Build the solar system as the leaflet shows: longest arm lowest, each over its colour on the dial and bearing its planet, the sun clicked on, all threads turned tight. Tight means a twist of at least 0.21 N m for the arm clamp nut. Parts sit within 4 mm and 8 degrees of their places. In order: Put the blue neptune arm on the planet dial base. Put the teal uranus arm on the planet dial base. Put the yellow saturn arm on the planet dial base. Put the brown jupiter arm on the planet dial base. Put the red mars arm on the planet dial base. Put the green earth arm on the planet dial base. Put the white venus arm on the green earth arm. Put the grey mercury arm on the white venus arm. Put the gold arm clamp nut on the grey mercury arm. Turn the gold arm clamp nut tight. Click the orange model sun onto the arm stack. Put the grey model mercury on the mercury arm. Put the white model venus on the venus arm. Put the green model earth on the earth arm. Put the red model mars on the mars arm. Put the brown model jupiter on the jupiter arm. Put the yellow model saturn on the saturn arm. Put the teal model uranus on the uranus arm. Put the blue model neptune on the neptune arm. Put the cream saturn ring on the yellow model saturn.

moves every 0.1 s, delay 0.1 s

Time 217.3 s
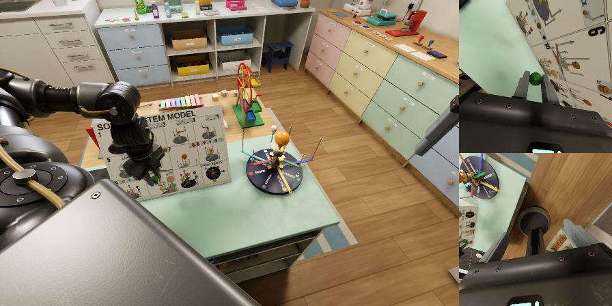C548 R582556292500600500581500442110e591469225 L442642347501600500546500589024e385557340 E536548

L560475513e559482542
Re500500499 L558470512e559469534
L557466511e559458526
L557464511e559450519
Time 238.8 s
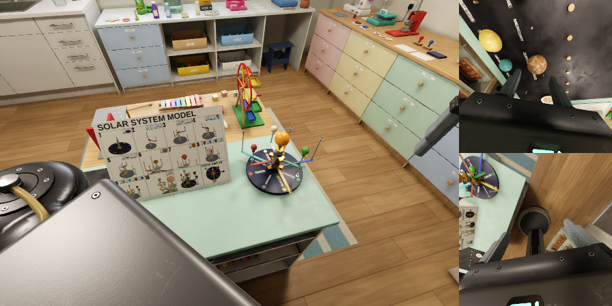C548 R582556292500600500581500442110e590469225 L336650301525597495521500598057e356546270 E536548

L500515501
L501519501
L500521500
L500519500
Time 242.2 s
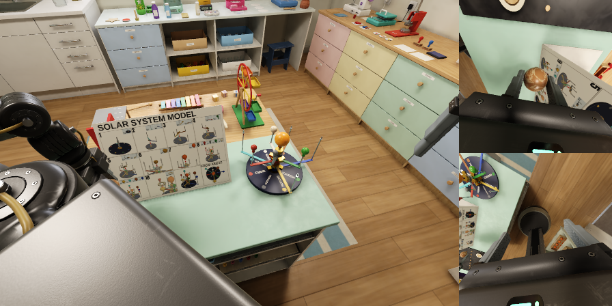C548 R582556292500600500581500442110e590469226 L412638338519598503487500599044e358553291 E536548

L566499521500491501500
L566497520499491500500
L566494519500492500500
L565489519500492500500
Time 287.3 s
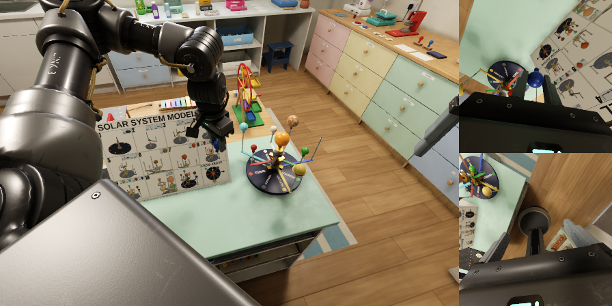C548 R582556292500600500581500442110e590469226 L495615363509599509431500572030e432529363 E536548

L563477518505504494500
L563483518505504494500
L565489518505504494500
L566495519506504494500
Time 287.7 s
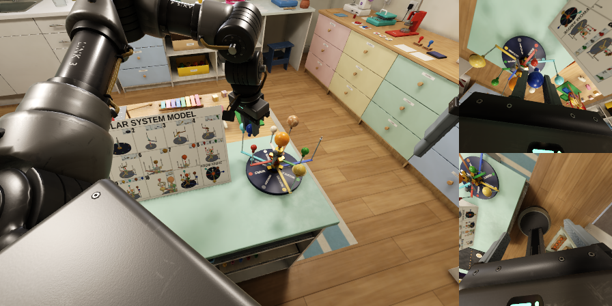C548 R582556292500600500581500442110e590469226 L521606370517597514435500576030e450524363 E536548

L567500519506504493500e549504495
L566505519505504493500e548512495
L565509519505504494500
L563516518504503495500
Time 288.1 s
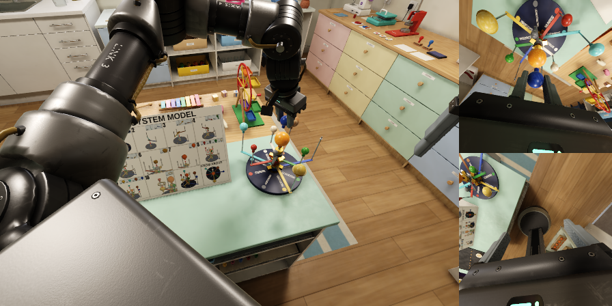C548 R582556292500600500581500442110e590469226 L549605378526595520440500580030e471526361 E536548

L561522518503503495500
L557526517503503496500
L551527515502503498500
L541525512501503499500
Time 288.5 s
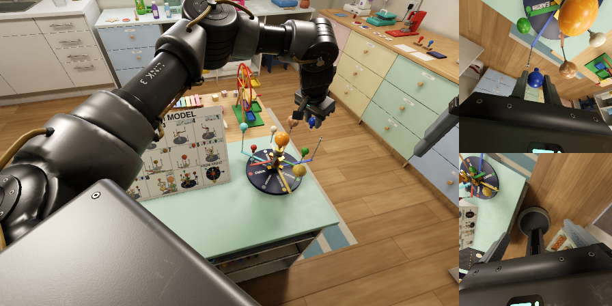C548 R582556292500600500581500442110e590469225 L574613385533592522444500583030e493536356 E536548

L528521509
L514515505501501500500
L505510503
hold
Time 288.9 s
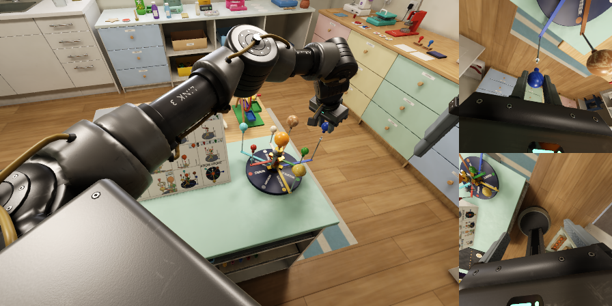C548 R582556292500600500581500442110e590469226 L587621389534592521446500584030e509545347 E536548

hold
hold
hold
hold
L499502499
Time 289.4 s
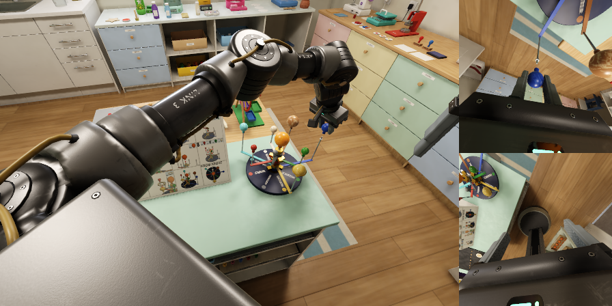C548 R582556292500600500581500442110e590469226 L587622389534592522446500584030e510546347 E536548

L499503499
L500504499
L500505499
L500505499
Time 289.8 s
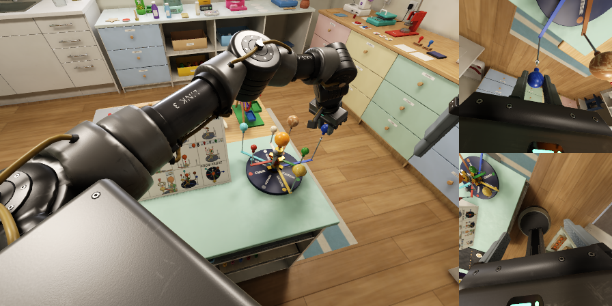C548 R582556292500600500581500442110e590469226 L587623389534592522446500584030e510546347 E536548

L500505499
L500505500
L500505500
L500505500
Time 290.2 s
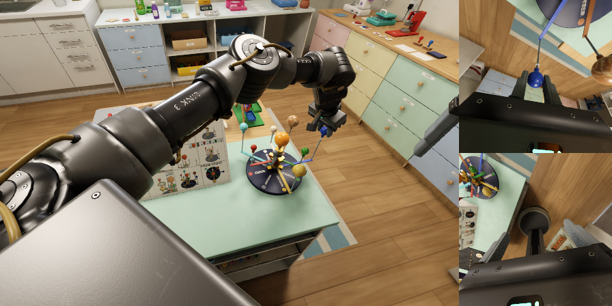C548 R582556292500600500581500442110e590469226 L587626388534592522446500584030e510548347 E536548

L500505500
L500505500
L500505500
L500504500
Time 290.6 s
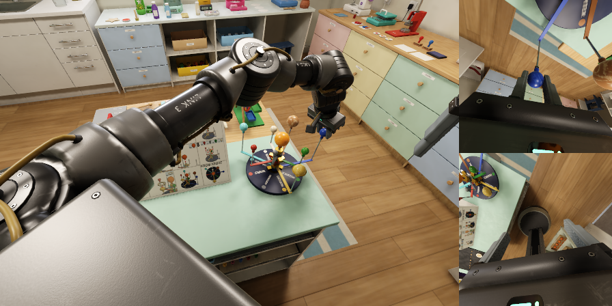C548 R582556292500600500581500442110e590469226 L587628389534592522446500584030e510549347 E536548

L500503500
hold
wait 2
L499501500500500500513
hold
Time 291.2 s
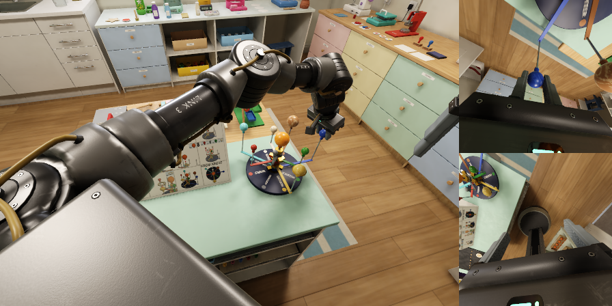C548 R582556292500600500581500442110e590469226 L588629389534592522446500584030e510550347 E536548

L500501500
hold
L500498499
L500494499
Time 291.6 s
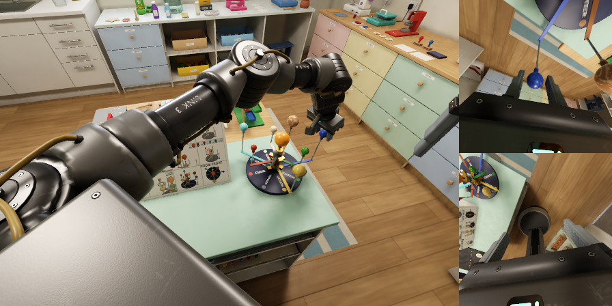C548 R582556292500600500581500442110e590469225 L587629389534592522446500584043e510550347 E536548

L499488500
L495479499e493481504
L488472496500500500503e484474510
L476469492500501500500e469470518
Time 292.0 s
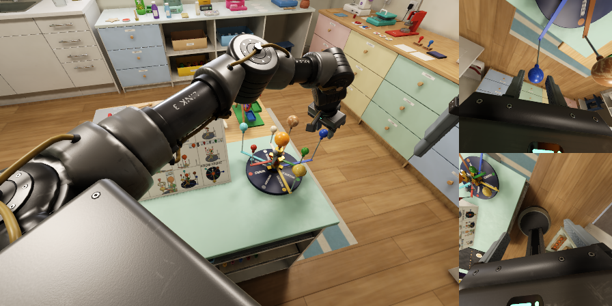C548 R582556292500600500581500442110e590469225 L587624388534592522446500584043e508546348 E536548

L463472488499502500509
L450479484499502501500
L441487481499502502507
L436492479498502503500e438486520
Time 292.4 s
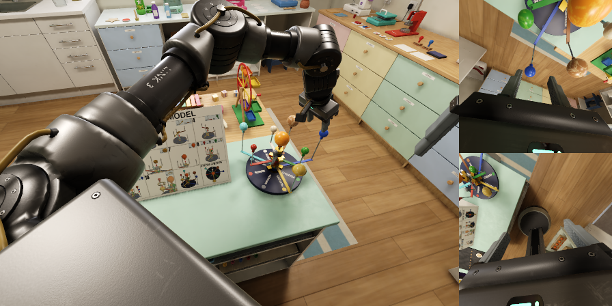C548 R582556292500600500581500442110e590469226 L573613384534592521448500585052e491535357 E536548

L434495478497503504506e440488515
L433497478497503505500e443488510
L434499478497502505503
L433502479496502505500
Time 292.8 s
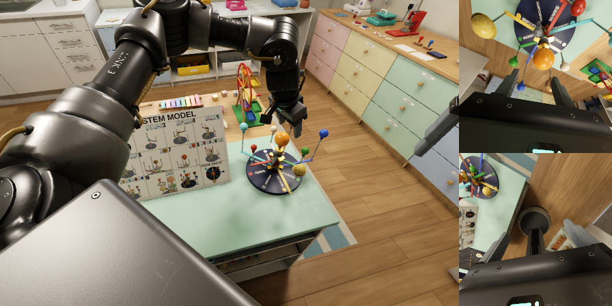C548 R582556292500600500581500442110e590469225 L546610375531593518451499587065e466530363 E536548

L434504479496503505500
L434509480497503506500
L435514480497502506500e451505497
L436520480497502506500e453508495
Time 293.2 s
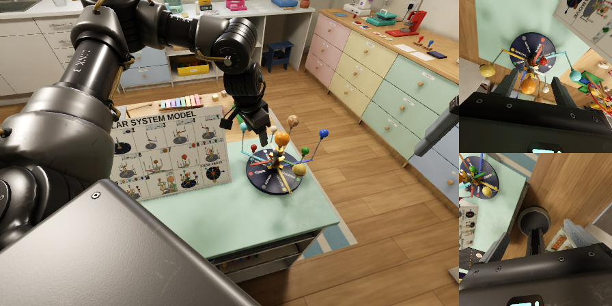C548 R582556292500600500581500442110e590469225 L519612366525596514454499589068e444530364 E536548

L438524481497502505500
L438526482497502505500
L437527482497502505500
L438526482497502505500
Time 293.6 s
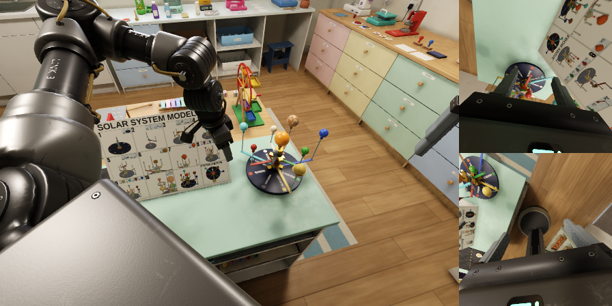C548 R582556292500600500581500442110e590469225 L493621358519598510456500590068e423535362 E536548

L438525482498502504500
L438524482498503504500
L438521482
L437517483499502502500
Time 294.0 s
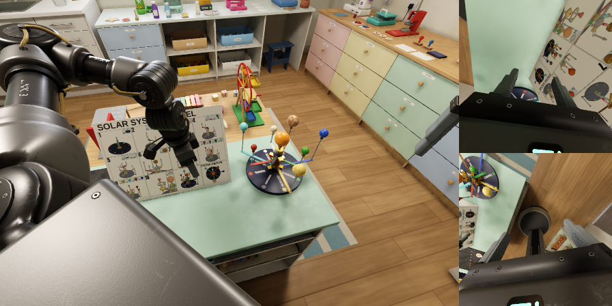C548 R582556292500600500581500442110e590469225 L468631351514599506459500591068e401545353 E536548

L437514482500502501500
L436510480500503502500
L437506479499502502500e450514433
L437505477499502503500e458501432
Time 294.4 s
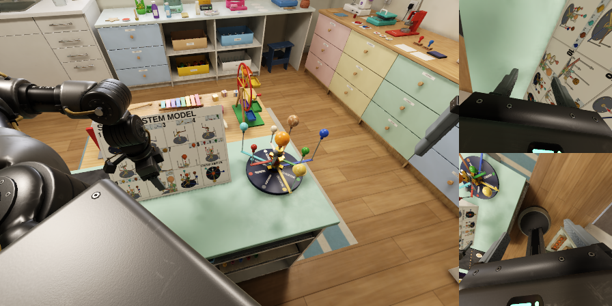C548 R582556292500600500581500442110e590469225 L442637343512599505463500593068e376556330 E536548

L436506474498502504500e466487434
L438509472498502505500e476476441
L441514472499502505500e484478448
L444521470499502505500e487487449
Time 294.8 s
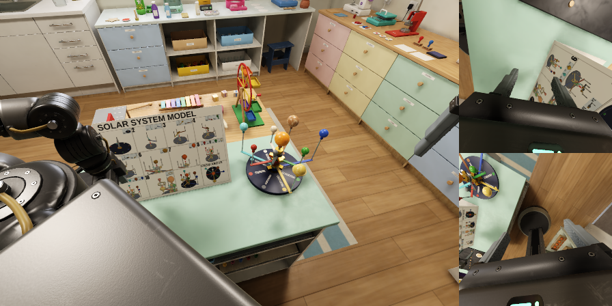C548 R582556292500600500581500442110e590469226 L415641333508600502465501594068e361553303 E536548

L447525469499502505500e490499450
L450527468499502504500e493504452
Re499501499 L456526471499502502500e496505457
L467523477500502501500e497507467
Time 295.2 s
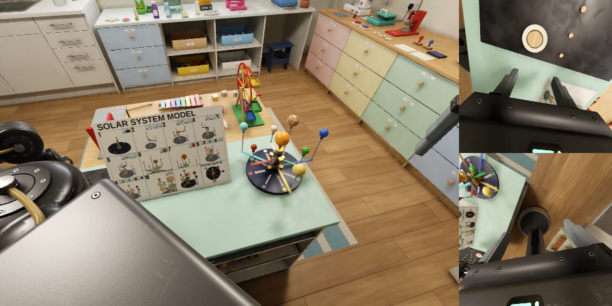C548 R582555292500600500581500442110e590469225 L393650320501600500468500595068e357549282 E536548

L478519484500501501500
L489513492
L495507497
L499503499
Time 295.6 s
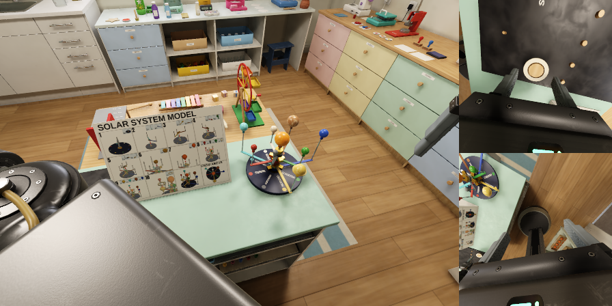C548 R582556292500600500581500442110e590469226 L383658313500600500470500595068e356552272 E536548

L500501500
hold
hold
L500503500
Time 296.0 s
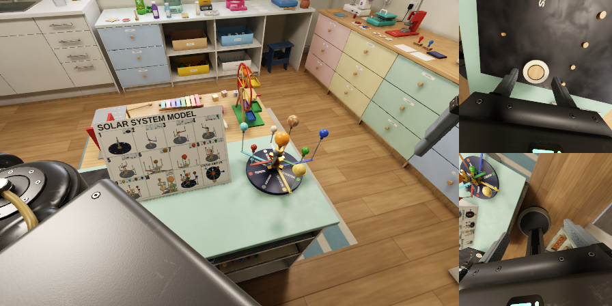C548 R582556292500600500581500442110e590469226 L382659313500600500470500595068e356553272 E536548

L500507500
L500512501
L500514501
L500512500
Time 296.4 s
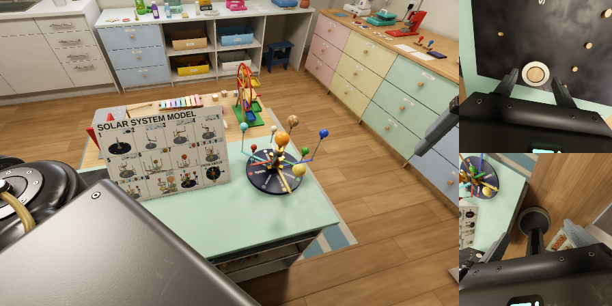C548 R582556292500600500581500442110e590469226 L382663313500600500470500595068e356554273 E536548

L501508500
L500504500
hold
hold
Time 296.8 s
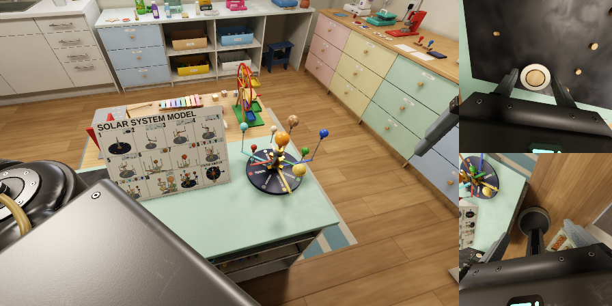C548 R582556292500600500581500442110e590469225 L382666313500600500470500595068e356557274 E536548

L500500500500500500478
hold
hold
hold
hold
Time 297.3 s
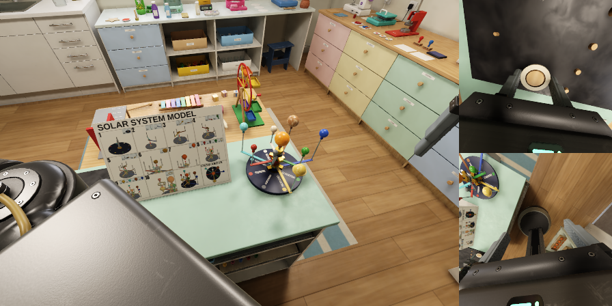C548 R582556292500600500581500442110e590469225 L382666313500600500470500595057e356557274 E536548

hold
L501496500
L503492501
L509486506e500497504
L518481512e499493514
L529476520e501492530
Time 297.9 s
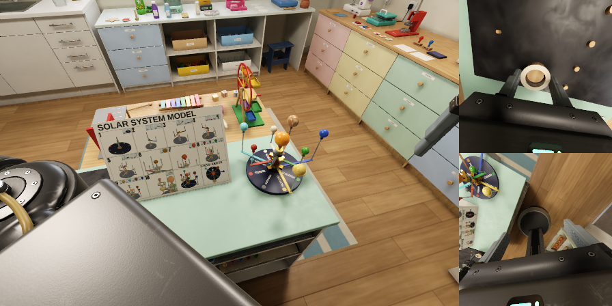C548 R582556292500600500581500442110e590469226 L384663314500600500470500595057e356556274 E536548

L539473526e504492545
L546472530e509495555
L551472530e514497562
L554475530e521495570
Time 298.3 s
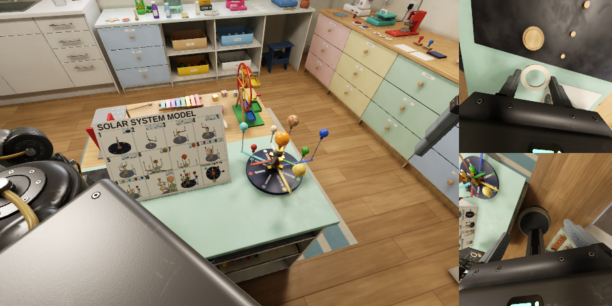C548 R582556292500600500581500442110e590469225 L398652324500600500470500595057e358552290 E536548

L556481529
L561488528
L562493526
L564495523
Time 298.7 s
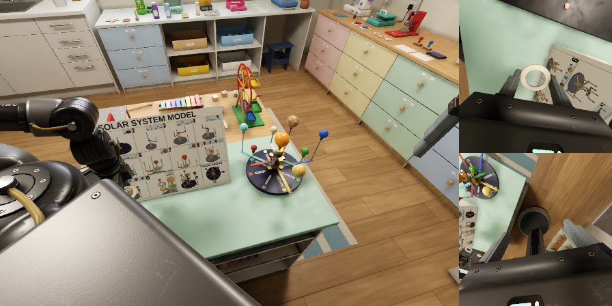C548 R582556292500600500581500442110e590469226 L422644337500600500470500595057e369553319 E536548

L564495520
L564490517e560503557
Re500501499 L563485514e563490550
Re500501500 L561478511e564474543
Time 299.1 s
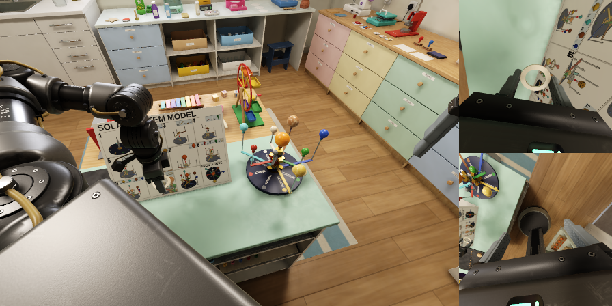C548 R582556292500600500581500442110e590469225 L448642345500600500470500595057e391556346 E536548

L559472509e566460533
L559467507e564450525
L558465506e563453516
L558468504e559464510
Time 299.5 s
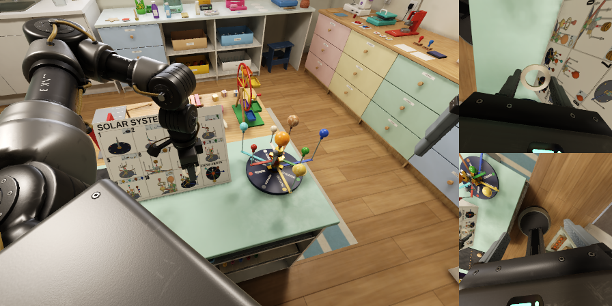C548 R582556292500600500581500442110e590469225 L473630349500600500470500595057e418541361 E536548

L559471502
L561477500e561471501
L564484499e565474497
L565491498e565485495
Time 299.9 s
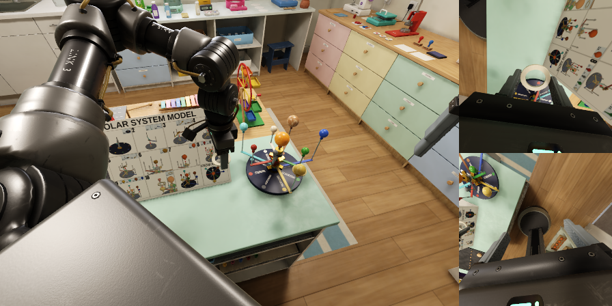C548 R582556292500600500581500442110e590469225 L498618350500600500470500595057e443527363 E536548

L567496496e563496494
L567500495e564501490
L567501494
L564501493
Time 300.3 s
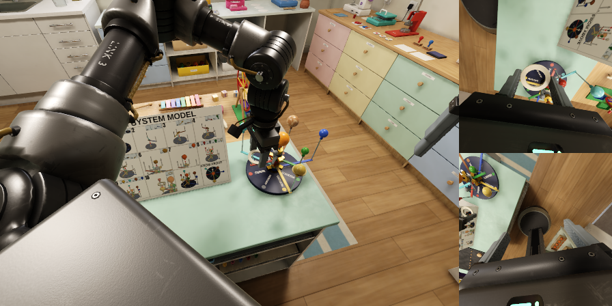C548 R582556292500600500581500442110e590469226 L525616349500600500470500595057e470523361 E536548

L560502492
L548504493
L535506495
L519506498
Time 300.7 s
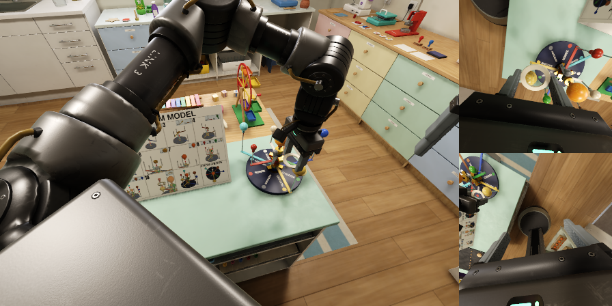C548 R582556292500600500581500442110e590469226 L549617346500600499470501595057e492526354 E536548

L508506499
hold
hold
hold
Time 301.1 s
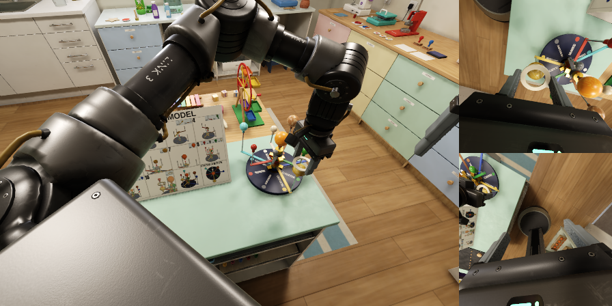C548 R582556292500600500581500442110e590469225 L555619345500600500470500595057e498528351 E536548

hold
L500500500
L500501501
L499503500
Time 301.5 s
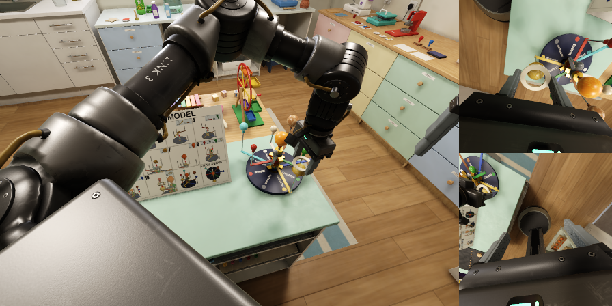C548 R582556292500600500581500442110e590469225 L555619345500600500470500595057e497528352 E536548

L499505500
L500505500e502500499
L500505500
L500505500
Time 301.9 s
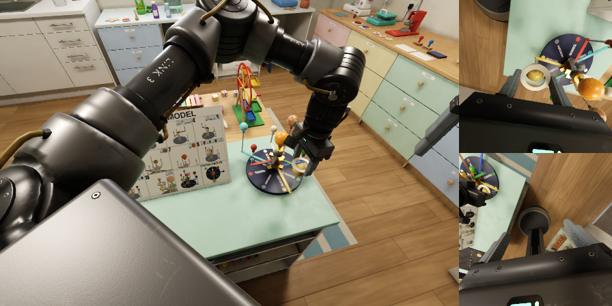C548 R582556292500600500581500442110e590469225 L555621345500600500470500595057e498529352 E536548

L499505500
L500505500
L500505500
L500505499
